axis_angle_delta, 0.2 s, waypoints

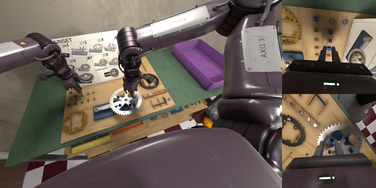R 425 -87 957, 0 0 -100, -76 65 0, 34. L 581 221 920, 0 0 -100, 100 0 0, 17. Base. Camera 126 -22 1388, 53 -19 -83, -33 -94 0

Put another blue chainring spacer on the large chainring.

right position: 3.1 -2.8 0.1; rotation: 0.00 -0.01 -1.00 26.3
left position: -2.0 -4.1 3.4; rotation: -0.27 0.96 -0.08 0.1; gripper: 0.0
base: 0.0 0.0 0.0
